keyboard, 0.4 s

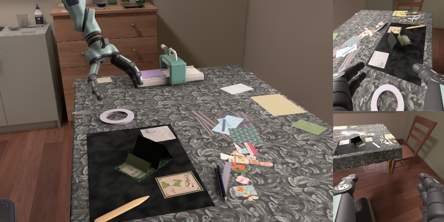R -669 312 541, 76 65 -9, -12 1 -99, 152, tips 0 -92 177, 15 90 178, -15 90 178. L -165 397 1070, 46 72 -52, -80 7 -60, 126, tips 0 76 177, 15 -73 178, -15 -73 178. Camera 549, 0 41 91, 100 1 0

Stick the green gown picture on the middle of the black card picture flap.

L> d86 f10 s84 i12 e5 j1 x26 thumb 0 -9 0 index 0 14 0 middle 0 14 0
